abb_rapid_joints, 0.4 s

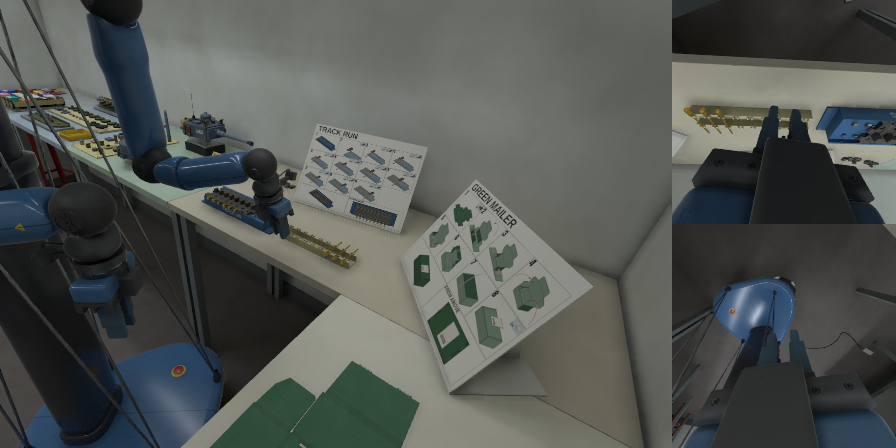R joints 2 -42 143 0 -101 -2, 183 -219 88, 0 0 -100, 0 -100 0, 18. L joints -24 -1 109 -20 -102 -118, 439 133 72, 21 26 -94, -68 73 5, 18. Torso joints 719. Base. Camera 468 -653 547, 13 86 -49, 99 -10 9
T_ROB_R: MoveAbsJ [1.6,-42.2,142.8,-0.1,-100.6,-1.6], vmax, fine, tool0;
T_ROB_R: g_MoveTo 18.2;
T_ROB_L: MoveAbsJ [-24.4,-1.2,109.0,-19.6,-102.3,-118.3], vmax, fine, tool0;
T_ROB_L: g_MoveTo 18.2;
Set_torso [719.3];
Set_base [0.0,0.0,0.0];

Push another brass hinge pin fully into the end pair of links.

T_ROB_L: MoveAbsJ [-28.8,12.3,88.5,-29.1,-94.1,-106.4], vmax, fine, tool0;
Set_base [0.1,0.0,0.0];
